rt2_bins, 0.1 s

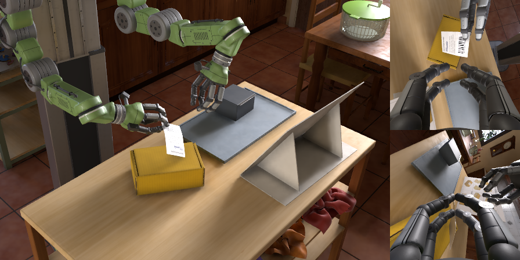R 478 73 172, 13 90 -42, 42 33 85, 0, tips 18 -6 146, 18 7 146, -18 6 147, -18 -7 147. L 533 184 223, -1 -44 -90, -100 8 -2, 20, tips 18 18 147, 18 -18 147, -18 -18 147, -18 19 147. Base. Camera 1579 -599 1068, -66 48 -59, 57 82 3

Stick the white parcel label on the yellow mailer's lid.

0 128 125 126 125 124 127 255 128 128 128 128 128 128 128 128 128 128 127 128 132 126 129 136 136 146 215 128 128 128 128 128 128 128 128 128 128 128 128 128 128 128
